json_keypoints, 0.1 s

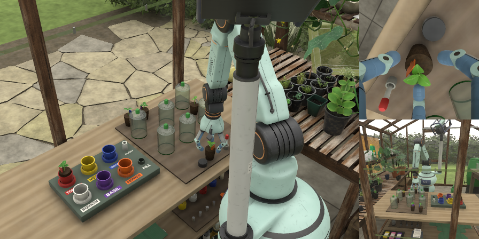R 331 -124 75, 0 0 -100, 99 12 0, 57, tips 0 -36 147, 32 18 147, -32 18 147. Base. Camera -423 753 1076, 58 -55 -60, -68 -73 1
{"arm": {"points": [331.0, -124.3, 195.0, 292.5, -128.5, 75.1, 368.8, -118.9, 74.9], "thumb": [0.0, -36.5, 147.0], "index": [31.6, 17.9, 146.7], "middle": [-31.8, 18.2, 146.9]}, "base": [0.0, 0.0, 0.000]}

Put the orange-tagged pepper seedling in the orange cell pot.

{"arm": {"points": [330.8, -124.2, 183.0, 292.6, -128.5, 63.0, 368.8, -118.9, 63.0], "thumb": [0.0, -36.4, 147.0], "index": [31.7, 18.0, 146.7], "middle": [-31.7, 18.0, 147.0]}}
